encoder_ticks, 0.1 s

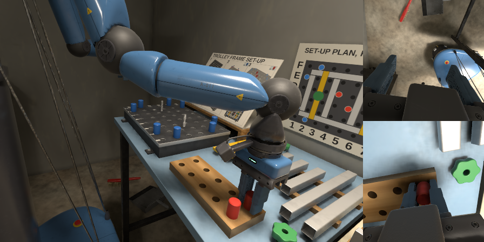R joints 53 19 69 0 -87 -50, 364 -587 39, 0 0 -100, -5 -100 0, 24. L joints 35 13 94 0 -107 -35, 433 464 132, 0 0 -100, 0 -100 0, 94. Torso joints 832. Base. Camera 35 -772 331, 54 77 -34, 83 -55 9
2647,2261,2829,2048,1057,1480,24,2448,2194,3114,2048,836,1648,94,832,0,0,2048

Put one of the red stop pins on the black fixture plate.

2648,2259,2840,2048,1048,1479,13,2448,2194,3113,2048,836,1648,94,832,0,0,2048
